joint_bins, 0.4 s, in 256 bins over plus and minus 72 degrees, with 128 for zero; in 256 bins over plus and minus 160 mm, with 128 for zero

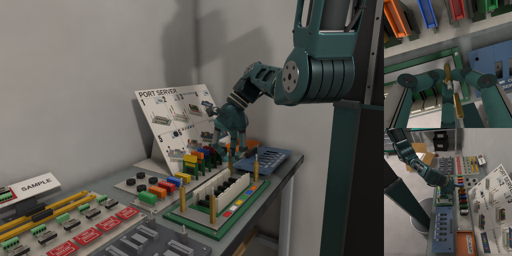R joints 106 2 94 40 -92 88, 57 -340 71, -3 -10 -99, -98 22 1, 10, tips 0 -13 152, 12 7 152, -12 7 152. Torso joints 813. Base. Camera 415 270 320, -35 -91 -22, -93 37 -3

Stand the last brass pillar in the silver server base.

127 128 141 127 120 136 29 128 125 128 130 130 128 125 130 128 128 128 128 128
